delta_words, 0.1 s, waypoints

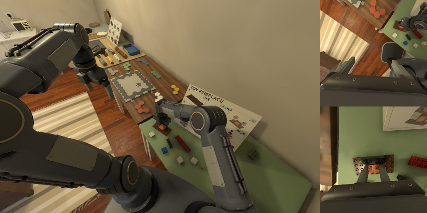R 14 734 442, 1 100 0, 80 0 -60, 30. L -262 362 392, 0 100 0, 91 0 -42, 110. Base. Camera 764, 0 76 65, 100 0 0

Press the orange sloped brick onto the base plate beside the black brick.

R down 6 tipaway 0 close 30 L away 1 B500500500
